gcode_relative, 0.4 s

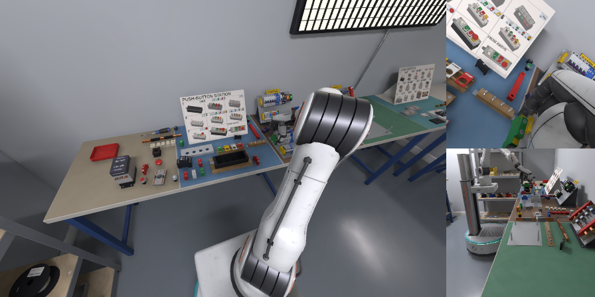R 572 -376 986, 1 1 -100, 100 -5 1, 32, tips 22 30 176, 22 103 178, 9 64 89, -15 61 80, -31 59 73. Base. Head -19 45. Camera 18 128 1588, 67 -23 -71, -32 -95 0

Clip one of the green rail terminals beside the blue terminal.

G91 G1 X-17.8 Y-108.2 Z-11.4 A0.0 B0.1 C-0.3 S16.7
